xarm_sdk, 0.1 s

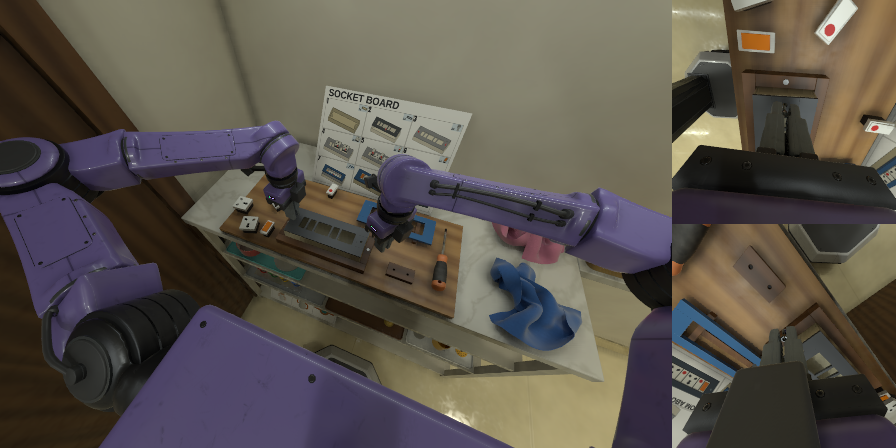R 414 24 110, -1 -1 -100, -85 53 0, 8. L 422 277 103, 1 0 -100, 99 -12 1, 8. Base. Head 22 55. Camera 117 27 585, 53 21 -82, 37 -93 0
right.set_servo_cartesian([413.6, 24.4, 110.3, 179.9, -0.5, -122.1])
right.set_gripper_position(72)
left.set_servo_cartesian([422.2, 276.8, 103.1, 179.6, 0.0, 83.3])
left.set_gripper_position(71)
base.move(0.0, 0.0, 0.0)
head.move(21.9, 55.0)

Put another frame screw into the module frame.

right.set_servo_cartesian([420.5, 69.2, 108.1, 179.9, 0.2, -91.1])
right.set_gripper_position(3)
left.set_servo_cartesian([421.8, 276.5, 103.6, 179.6, 0.1, 83.3])
left.set_gripper_position(1)
